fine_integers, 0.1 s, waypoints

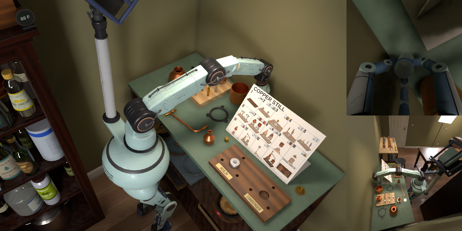R 698 -114 916, 7 -15 -99, -49 86 -16, 38, tips 0 -28 146, 25 14 146, -22 13 146. Base. Camera -386 -792 2157, 38 54 -75, 82 -57 0
69756,-11396,91617,-7928,30006,-2461,3847,0,-2750,14605,2507,1404,14609,-2188,1304,14626,0,0,0

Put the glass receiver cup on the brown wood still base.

69162,-10612,98295,-7857,30064,-2448,2386,0,-1701,14259,1169,652,14068,-912,519,14033,-7,2,0
